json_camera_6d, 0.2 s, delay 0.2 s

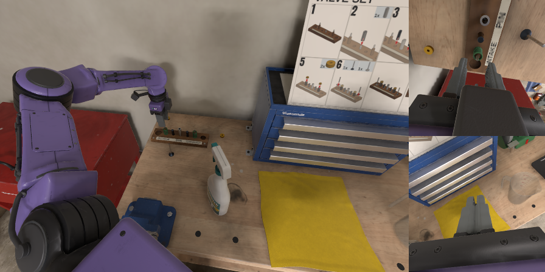R 422 88 291, 38 -7 92, 87 37 -33, 4. L -178 -67 822, 0 66 75, -16 74 -65, 33. Base. Head 35 48. Camera 1547, 0 -67 -74
{"right": {"position": [0.422, 0.088, 0.291], "rotation": [0.324, -0.925, -0.200, 0.867, 0.375, -0.329], "gripper": 0.004}, "left": {"position": [-0.178, -0.067, 0.822], "rotation": [0.987, 0.121, -0.103, -0.158, 0.739, -0.655], "gripper": 0.033}, "base": [0.000, 0.000, 0.000], "head": [0.609, 0.838]}

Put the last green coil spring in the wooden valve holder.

{"right": {"position": [0.422, 0.088, 0.291], "rotation": [0.324, -0.925, -0.200, 0.867, 0.375, -0.328], "gripper": 0.004}, "left": {"position": [-0.181, -0.089, 0.823], "rotation": [0.894, 0.394, -0.215, -0.444, 0.711, -0.545], "gripper": 0.033}, "base": [0.000, 0.000, 0.000], "head": [0.607, 0.838]}
